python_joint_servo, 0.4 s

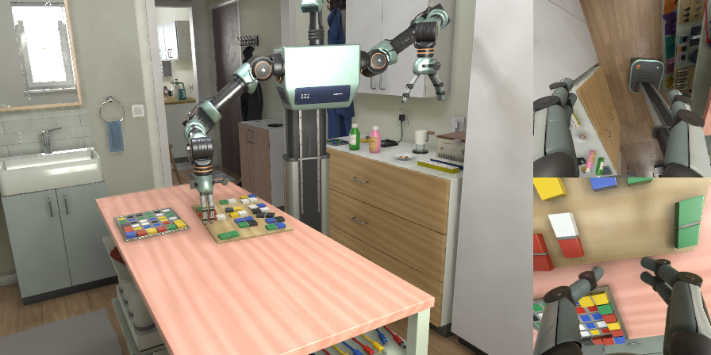R joints -5 53 92 53 -87 -2, 399 -511 54, 0 -1 -100, 100 6 0, 52, tips 0 -35 146, 12 34 146, -12 34 147. L joints 13 121 139 -60 77 -48, 314 326 392, 0 0 -100, 0 -100 0, 126, tips 0 75 145, 12 -74 147, -12 -74 147. Torso joints 820. Base. Camera 1838 -603 564, -94 20 -26, 22 98 -4
right.servo_j([-0.084, 0.932, 1.610, 0.921, -1.512, -0.028])
right.gripper.move(0.052)
right.move_thumb(0.000, -0.035, 0.146)
right.move_index(0.012, 0.034, 0.146)
right.move_middle(-0.012, 0.034, 0.147)
left.servo_j([0.218, 2.109, 2.423, -1.040, 1.336, -0.844])
left.gripper.move(0.126)
left.move_thumb(0.000, 0.075, 0.145)
left.move_index(0.012, -0.074, 0.147)
left.move_middle(-0.012, -0.074, 0.147)
torso.move(0.820)
base.move(0.000, 0.000, 0.000)

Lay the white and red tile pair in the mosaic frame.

right.servo_j([-0.058, 0.802, 1.710, 0.803, -1.612, 0.093])
right.move_middle(-0.012, 0.034, 0.146)
left.servo_j([0.219, 2.112, 2.425, -1.037, 1.333, -0.844])
